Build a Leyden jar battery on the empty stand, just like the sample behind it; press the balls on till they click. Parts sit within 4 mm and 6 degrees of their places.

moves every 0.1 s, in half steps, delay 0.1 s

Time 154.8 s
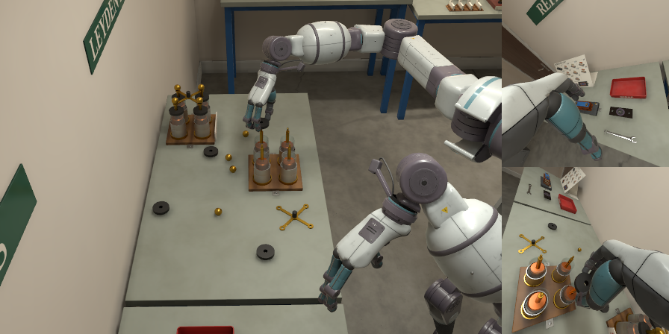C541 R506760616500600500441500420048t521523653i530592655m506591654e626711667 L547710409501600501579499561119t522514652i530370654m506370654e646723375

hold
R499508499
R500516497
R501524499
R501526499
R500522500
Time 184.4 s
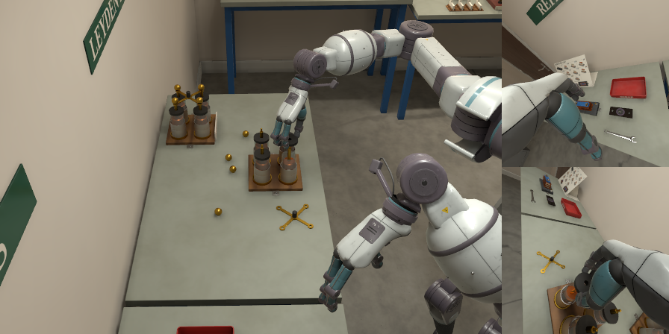C541 R529762592500600500433500426048t521523653i530592655m506591654e641714670 L547711409501600501579499561119t522514652i530370654m506370654e646723375

R500524500
R500520500
R501524499
R503530500
R501532501
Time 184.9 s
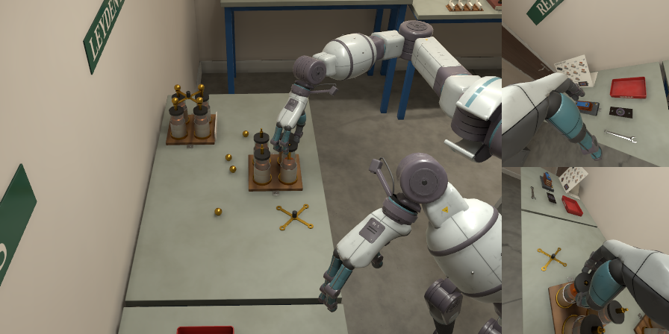C541 R529767592500600500433500426048t521523653i530592655m506591654e641714670 L547710409501600501579499561119t522514652i530370654m506370654e646723375

R500530500e504510501
R500524500e500508500
R500518500t501510499i499493499m500497500
R500512500t500503500i500497500m500499500
R500508500t500499500i500501500m500501500
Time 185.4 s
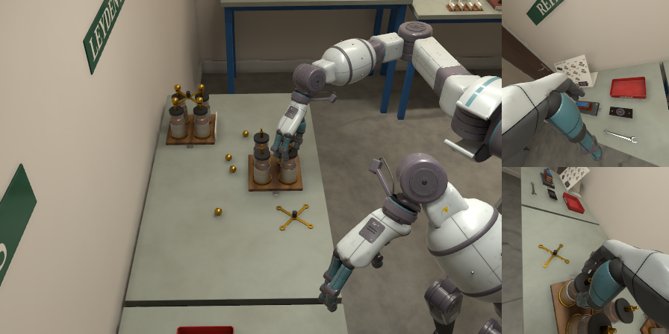C541 R529774592500600500433500426048t521523653i530592655m506591654e641715670 L547710409501600501579499561119t522514652i530370654m506370654e646723375

hold
Ri500501500m500501500
Rt500499500i500501500m500501500
Rt500497500i500503500m500503500
Rt500495500i500506500m500505500
Rt500497500i500504500
Rm500503500
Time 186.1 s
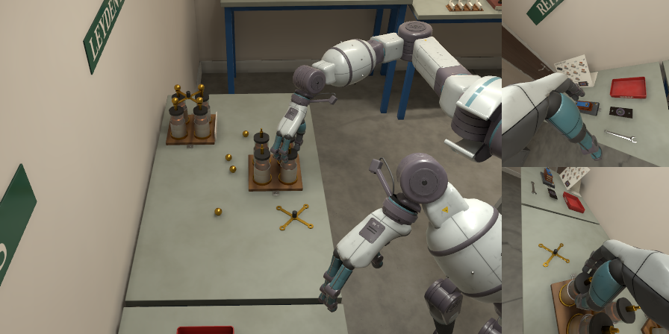C541 R529775592500600500433500426057t521519653i530596655m506595655e641715670 L547710409501600501579499561119t522514652i530370654m506370654e646723375

R500488500
R500470500
R500468500i499500500
R501482499
hold
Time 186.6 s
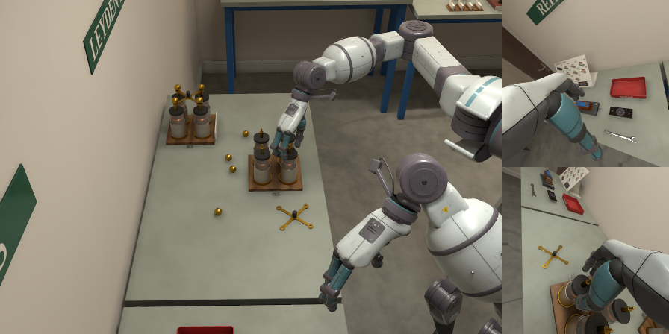C541 R529771592500600500433500426061t521517653i530598655m506598655e642714670 L547710409501600501579499561119t522514652i530370654m506370654e646723375

hold
hold
Rt500499500i500502500m500499499
Rt500492501i498510501m500484492
Rt500481501i495521501m501465472
Rt500475499i493526498m502460450
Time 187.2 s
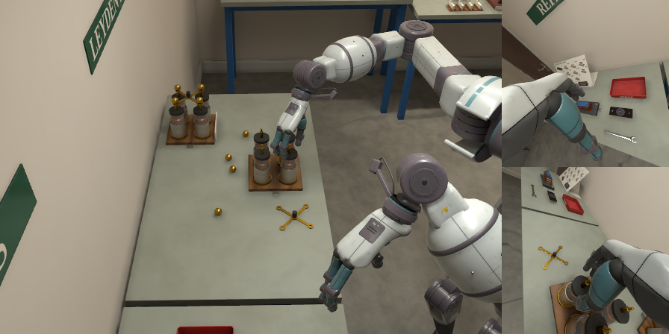C541 R529771592500600500433500426064t521513654i528605656m506588649e642714670 L547710409501600501579499561119t522514652i530370654m506370654e646723375

Rt500478498i494517497m502475454
Rt501486498i497510497m501491472
Rm501497490
Rm501499493
hold
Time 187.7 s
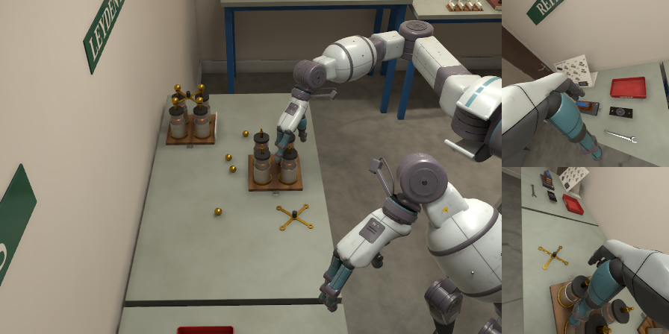C541 R529771592500600500433500426085t522487652i522629653m508554597e642714670 L547710409501600501579499561119t522514652i530370654m506370654e646723375

Rm500501497
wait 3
R500494494t499508502i499490502
R500488489t499511502i499487502
R500486483500498500500t500514501i500486501
R500488483t500511500i500489500e490506498
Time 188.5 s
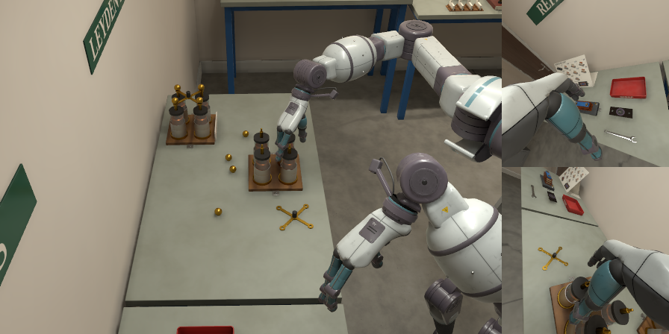C541 R529769591500600500433500426075t521492653i521621655m509554593e641713670 L547710409501600501579499561119t522514652i530370654m506370654e646723375

R500492475499498501500t500509499i500490500
R501496463499498501500t500509500i500489500
R502502456499498501500t500510500i500489500
R501506455499498501500t500511500i500489500
R502508456499496501500t500510500i501489500
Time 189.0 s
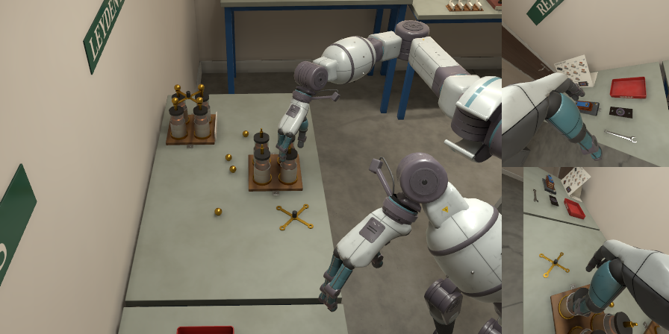C541 R530768583499600499435499424049t522509653i521603655m509554593e637713669 L547710409501600501579499561119t522514652i530370654m506370654e646723375

R502512456t500510500i501489500e477506497
R504514455499498501500t500510500i501489500
R502518453499498501500t500510500i501489500
R501518455499496501500t500510500i500495500
R502522456t500510500i501495500
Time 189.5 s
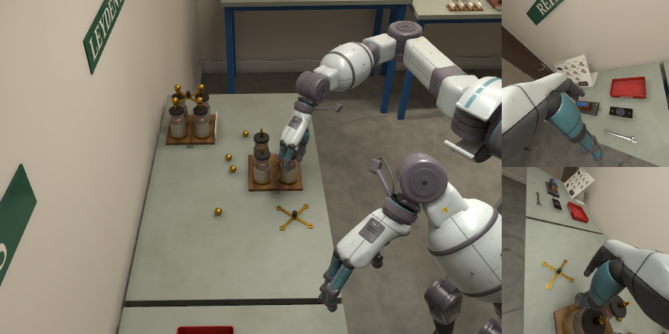C541 R530771572498600498436498423025t522525653i523586655m509554593e631713668 L547710409501600501579499561119t522514652i530370654m506370654e646723375

R504524458499498501500t500500499m500500499
R502526459499498501500t500504499i501491499m500500497
R502526462499498501500t500502500i500499500m500500499e475506494
R501528460499498501500m500500501
R501530463499498501500t500499500i500503500
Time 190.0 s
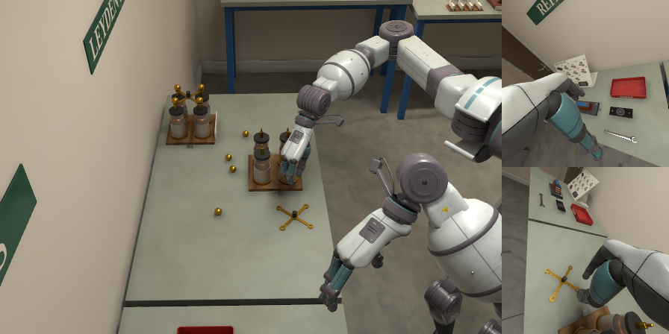C541 R531777561498600498438497422013t522533653i524577654m509554591e623713666 L547710409501600501579499561119t522514652i530370654m506370654e646723375

R502534465499496501500t500504499i500496499m500500499
R503534469t500502500i500501500m500500501
R502534473499498501500
R502534479i499503501m500500501
R500534483
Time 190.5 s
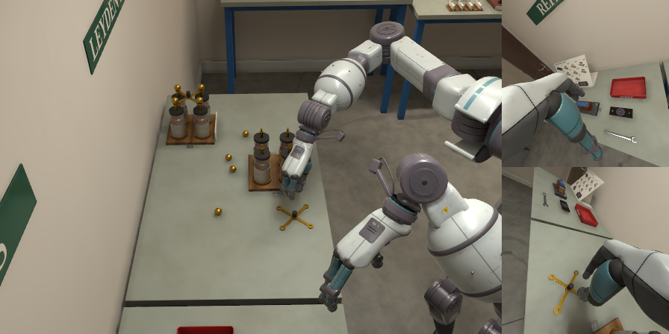C541 R531785552497600497440495420011t522535653i524580654m509554593e616712664 L547710409501600500579499561119t522514652i530370654m506370654e646723375

R500530486499500501500e487508496
R500528489
R500522494
R500516497
R501514499
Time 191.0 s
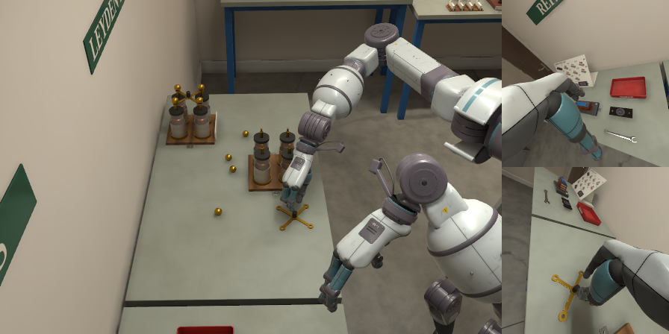C541 R531793549496600496440495420012t522535653i523581655m509554593e612713662 L547710409501600501579499561119t522514652i530370654m506370654e646723375

R501512499
hold
hold
R500500500
hold
R500504500
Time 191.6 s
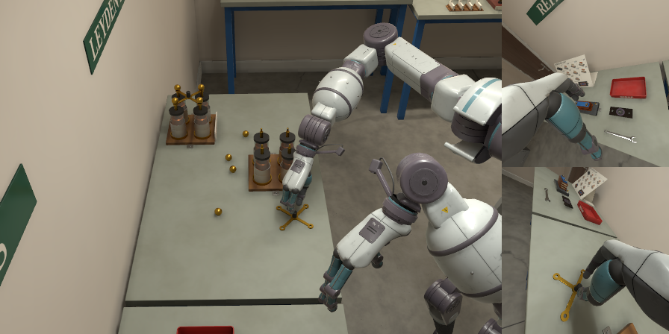C541 R531795549496600496440495420012t522535653i523581655m509554593e611713662 L547710409501600501579499561119t522514652i530370654m506370654e646723375

R499518499500498500500
R496532499
R497538500
R499532501
R500520500
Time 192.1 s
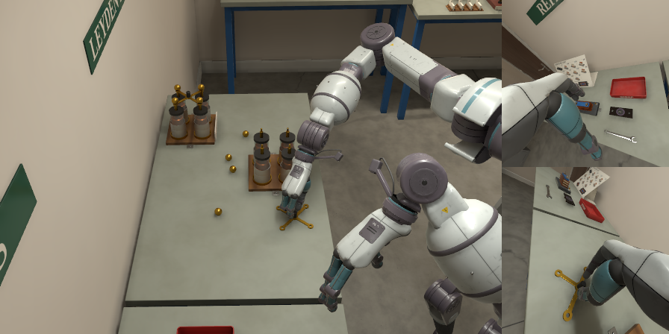C541 R531802549496600496441495420012t522535653i523581655m509554593e609713661 L547711409501600501579499561119t522514652i530370654m506370654e646723375

R500510500
hold
hold
Rt499502500i500497500
Rt500505500i501494500
Ri501494500
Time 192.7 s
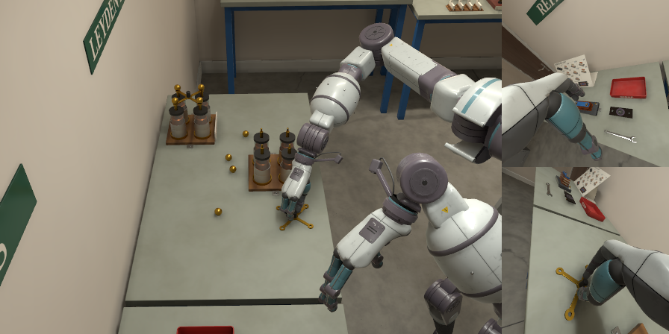C541 R531803549496600496441495420011t521536653i523580655m509554593e608713660 L547710409501600501579499561119t522514652i530370654m506370654e646723375

Rt500505500i501494500
Rt500504500i501494500
Rt500499500i501494500
R501500499t500502499i500497499
Rt501507498i501494497m500500497
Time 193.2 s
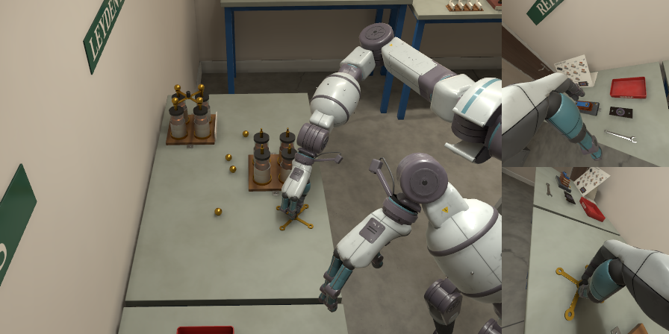C541 R531803549496600496441495420004t521539654i524572656m509554593e608713660 L547710409501600501579499561119t522514652i530370654m506370654e646723375

Rt501512496i501491496m500499496
hold
R500496500t501510497m500500496
R500490500i502490497m500500496
R500472500m500500496e511502506
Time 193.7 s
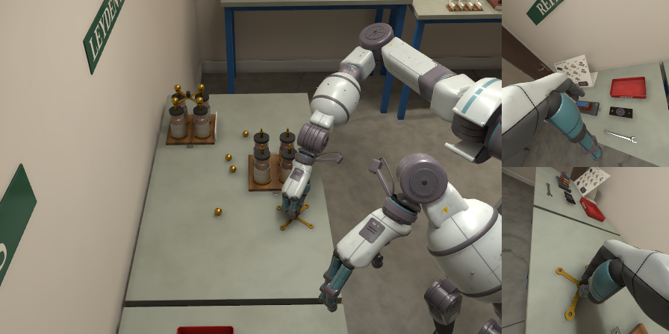C541 R531803549496600496441495420002t522541652i524572655m509554588e608713660 L547710409501600501579499561119t522514652i530370654m506370654e646723375

R500452503m500500496e518502507
R497420511e531500512
R495402521499502499500m500500496e538500513
R491392534e548502518
R488396548500502500500m500500497e545500515
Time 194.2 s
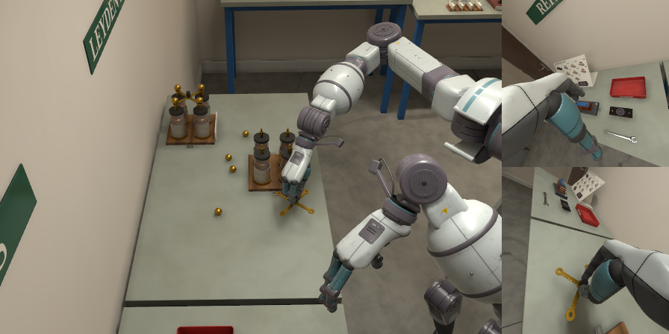C541 R530786551496600495440494420002t522541653i525572655m509554582e614713663 L547711409501600501579499561119t522514652i530370654m506370654e646723375

R483406563e544500514
R480412572500502500500m500501498e546504514
R477422583501504499500e541508511
R477430589501504499500e541508511
R473436596500504500500e537508509
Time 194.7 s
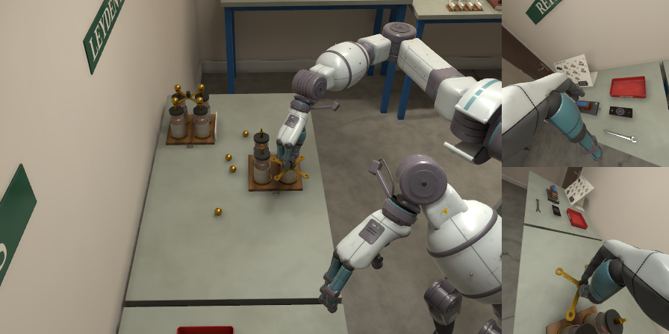C541 R526763569496600496438494421002t522541653i525572655m509555579e626714667 L547711409501600501579499561119t522514652i530370654m506370654e646724375

R474448603e532508508
R473458604500504500500e527504505
R473474604501504499500e520506503
R474494597501504499500e517508503
R476512582500504500500e517508503
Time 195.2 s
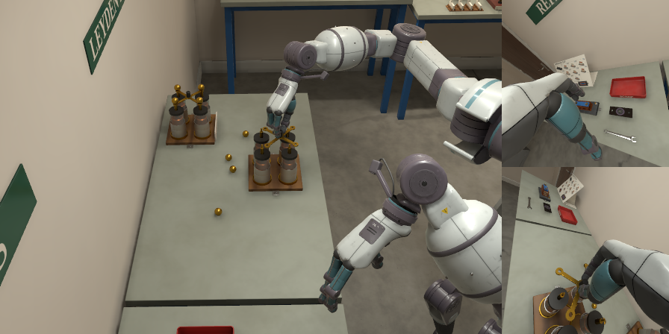C541 R519752595496600495436494423002t522541653i525572655m509555579e634716669 L547711409501600501579499561119t522514652i530370654m506370654e646724375

R486528552e510504502
R494530523e503506500
R497518503
R500514500
R501506499
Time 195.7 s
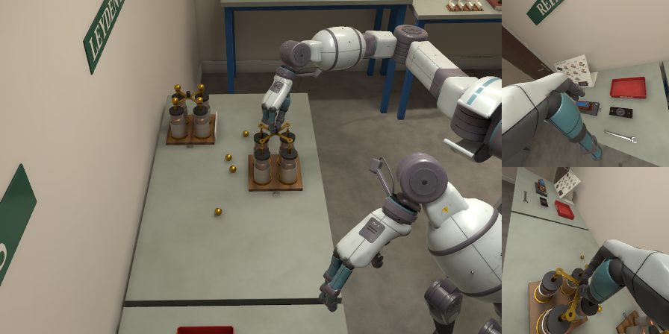C541 R516758604496600495435494424002t522541653i525572655m509555579e636717669 L547711409501600501579499561119t522514652i530370654m506370654e646723375

R500504500
hold
hold
hold
R501504501501502501500
R503508500501504501500
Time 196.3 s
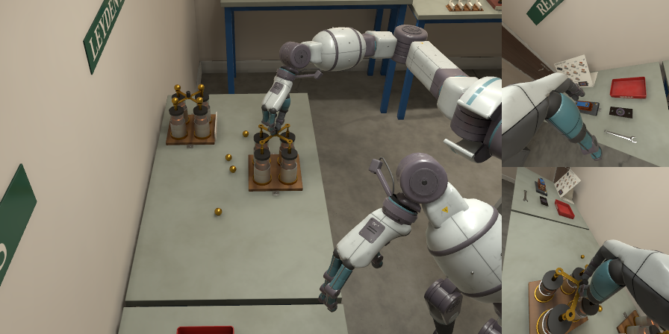C541 R516759604496600496435494424002t522541653i525572655m509555579e636717669 L547710409501600501579499561119t522514652i530370654m506370654e646723375

R503512500
R501510501
R500512500
R500512500t502510498m500501500
R500512500
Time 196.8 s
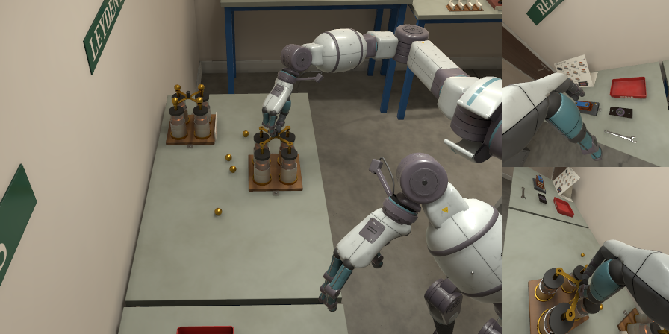C541 R517762604495600496434494425002t522541653i525572655m509555579e638717669 L547710409501600501579499561119t522514652i530370654m506370654e646723375

R500510500
R500508500
hold
R500502500
hold
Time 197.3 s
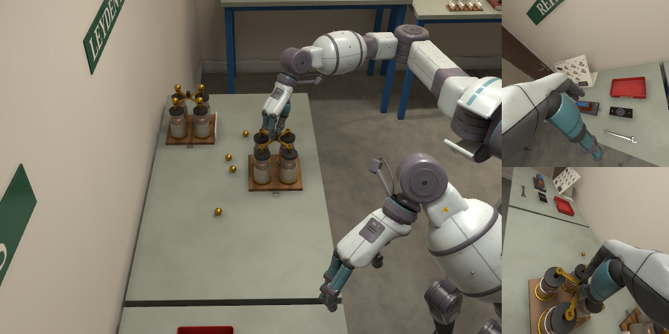C541 R517764604495600496434494425003t522541653i525572655m509556579e638717669 L547710409501600501579499561119t522514652i530370654m506370654e646723375

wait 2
Rt501505499i500495499
Rt500499500i500499500
Ri500501500
Rt500499500
Ri500501500
Rt500499500i500501500
Rt500495500i499505500m500500501
Rt500493500i499507499m500501504
Rt500493500i499505500m500499508
